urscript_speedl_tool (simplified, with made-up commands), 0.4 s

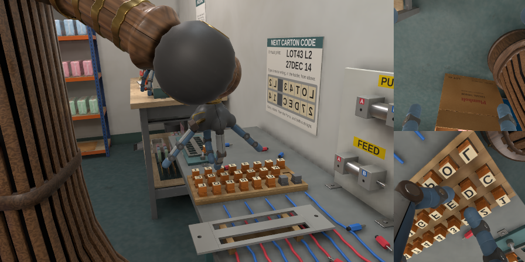R 35 349 817, 1 100 0, -28 0 96, 27, tips 0 -23 179, 146 0 158, 0 23 179, -146 0 157. L -213 248 1604, 0 100 0, 93 0 -37, 195, tips 0 110 179, 110 0 179, 0 -110 179, -110 0 179. Base. Camera 1271, -1 30 96, 100 5 0

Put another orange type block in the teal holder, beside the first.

right: speedl(in_tool([0.021, -0.077, 0.062, 0.00, 0.01, -0.39]), a=5)
right: rq_move(221)
right: set_thumb([0.000, 0.000, 0.000])
right: set_index([0.000, 0.000, 0.000])
right: set_middle([0.000, 0.000, 0.000])
right: set_ring([0.000, 0.000, 0.000])
left: speedl(in_tool([0.000, 0.000, 0.000, 0.00, 0.00, 0.00]), a=5)
left: rq_move(0)
left: set_thumb([0.000, 0.000, 0.000])
left: set_index([0.000, 0.000, 0.000])
left: set_middle([0.000, 0.000, 0.000])
left: set_ring([0.000, 0.000, 0.000])
set_base([0.000, 0.000, 0.000])
